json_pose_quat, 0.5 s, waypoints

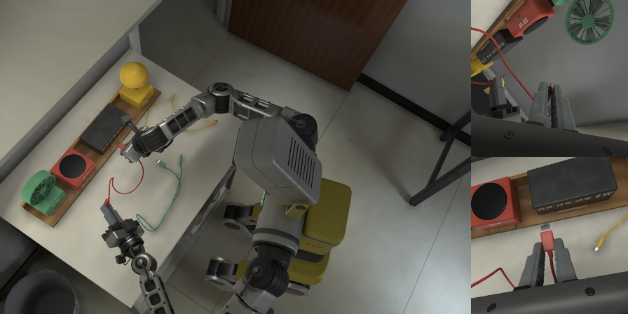R 568 -83 136, 52 -9 -85, -23 -97 -4, 15. L 541 136 177, 79 -61 -10, 49 52 70, 7. Base. Camera 214 473 1516, 0 -42 -91, -96 -27 12
{"right": {"position": [0.568, -0.083, 0.136], "rotation": [0.015, 0.953, -0.119, 0.277], "gripper": 0.015}, "left": {"position": [0.541, 0.136, 0.177], "rotation": [0.670, 0.488, 0.557, 0.043], "gripper": 0.007}, "base": [0.000, 0.000, 0.000]}

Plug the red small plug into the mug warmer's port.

{"right": {"position": [0.595, -0.090, 0.107], "rotation": [0.036, 0.954, -0.126, 0.271], "gripper": 0.000}, "left": {"position": [0.561, 0.117, 0.198], "rotation": [0.753, 0.558, 0.344, 0.054], "gripper": 0.000}}
